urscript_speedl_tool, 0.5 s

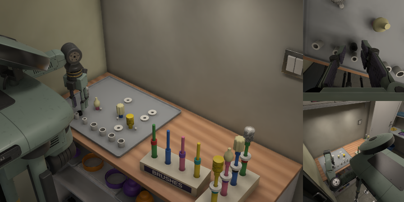R -328 938 1344, 0 100 0, 94 0 -35, 37. Base. Camera 993, -1 57 82, 100 2 0

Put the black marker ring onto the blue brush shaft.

speedl(in_tool([-0.002, 0.001, 0.045, 0.00, 0.00, 0.00]), a=5)
rq_move(177)
set_base([0.000, 0.000, 0.000])
